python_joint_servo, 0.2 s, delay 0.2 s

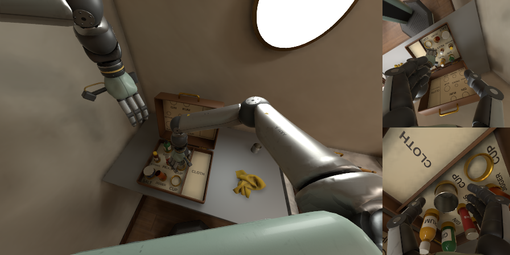R joints 81 8 -110 84 -66 -6 44, 486 2 67, -1 3 -100, -53 85 3, 85, tips 0 -52 145, 23 49 146, 0 50 147, -23 49 146. L joints 141 26 -123 104 -72 41 18, 504 151 457, 0 -1 -100, 81 59 0, 73, tips 0 46 145, 23 -44 146, 0 -45 147, -23 -44 146. Torso joints 860. Base. Head -8 48. Camera 134 -9 765, 66 -9 -75, -14 -99 0
right.servo_j([1.410, 0.145, -1.923, 1.467, -1.157, -0.110, 0.766])
right.gripper.move(0.085)
right.move_thumb(0.000, -0.052, 0.145)
right.move_index(0.023, 0.049, 0.146)
right.move_middle(0.000, 0.050, 0.147)
right.move_ring(-0.023, 0.049, 0.146)
left.servo_j([2.455, 0.455, -2.141, 1.824, -1.252, 0.713, 0.316])
left.gripper.move(0.073)
left.move_thumb(0.000, 0.046, 0.145)
left.move_index(0.023, -0.044, 0.146)
left.move_middle(0.000, -0.045, 0.147)
left.move_ring(-0.023, -0.044, 0.146)
torso.move(0.860)
base.move(0.000, 0.000, 0.000)
head.move(-0.136, 0.838)

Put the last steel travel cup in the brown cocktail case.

right.servo_j([1.466, 0.357, -1.888, 1.633, -1.200, -0.106, 0.789])
right.gripper.move(0.084)
right.move_index(0.023, 0.050, 0.146)
right.move_ring(-0.023, 0.050, 0.146)
left.move_index(0.023, -0.045, 0.146)
left.move_middle(0.000, -0.045, 0.146)
